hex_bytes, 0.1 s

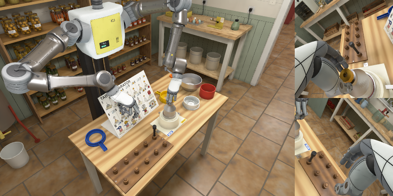R -105 690 727, 1 100 0, 95 -1 -31, 48, tips 13 19 134, 25 83 135, 7 83 135, -11 43 71. L 139 779 941, -1 100 0, 33 0 94, 36, tips 14 -25 134, 25 -77 135, 7 -77 136, -11 -44 71. Base. Camera 971, -1 63 78, 100 1 0

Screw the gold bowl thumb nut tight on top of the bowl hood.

80080080080080080088F8008008008008008008008008008008008008028028058047ED6CDB6080D7D7800800833800800826800800800800800800800
